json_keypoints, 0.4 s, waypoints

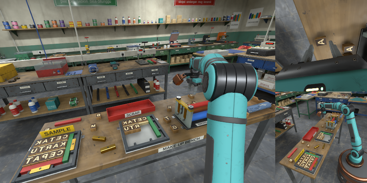R 688 -540 56, 0 0 -100, -99 15 0, 52. Camera 71 209 498, 82 -37 -43, -43 -90 -5
{"arm": {"points": [688.5, -540.3, 175.8, 723.8, -545.3, 55.7, 652.8, -534.3, 55.9]}}

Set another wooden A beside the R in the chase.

{"arm": {"points": [689.1, -540.6, 152.3, 724.3, -545.6, 32.2, 653.3, -534.6, 32.4]}}
